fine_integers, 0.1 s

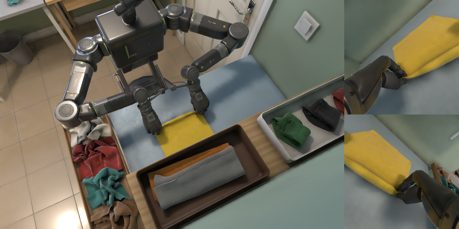R 476 -97 18, 10 0 -99, 99 -1 10, 0, tips 14 37 125, 22 51 126, 4 54 126, -13 47 122, -27 49 110. L 487 128 18, 11 0 -99, -99 1 -11, 1, tips 16 -36 126, 23 -51 126, 5 -53 126, -13 -47 122, -28 -49 109. Base. Camera 844 -173 1043, -36 16 -92, 46 89 -3
47638,-9669,1775,21790,21546,1074,10,1424,3706,12516,2224,5069,12576,423,5364,12600,-1255,4728,12194,-2721,4869,10956,48696,12812,1777,-21546,21818,-1174,115,1603,-3575,12550,2290,-5095,12592,452,-5286,12616,-1295,-4730,12195,-2809,-4859,10899,0,0,0

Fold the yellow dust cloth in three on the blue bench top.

47813,-9683,2203,21894,21650,892,0,1832,7100,10971,1901,3328,11760,510,4281,12046,-1255,4720,12194,-2790,4949,10872,48868,12790,2255,-21670,21938,-965,0,1914,-7017,10951,1882,-3294,11792,473,-4217,12108,-1295,-4723,12196,-2799,-4855,10900,25,-1,0
